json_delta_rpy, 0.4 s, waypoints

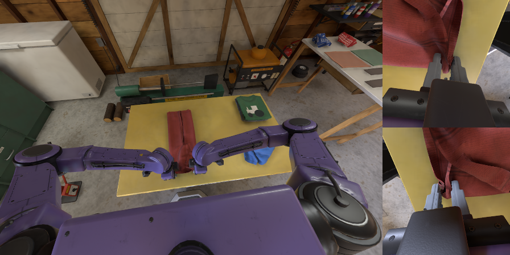R 284 -57 18, 0 13 -99, 100 -1 0, 21. L 280 58 18, 0 -14 -99, -100 1 0, 20. Base. Head -8 58. Camera 118 -10 687, 53 -7 -85, -14 -99 0

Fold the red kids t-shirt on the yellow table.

{"right": {"position": {"x": 0.6, "y": -0.1, "z": -1.2}, "grip": 0.13}, "left": {"position": {"x": 1.0, "y": -0.1, "z": -1.1}, "grip": 0.14}}
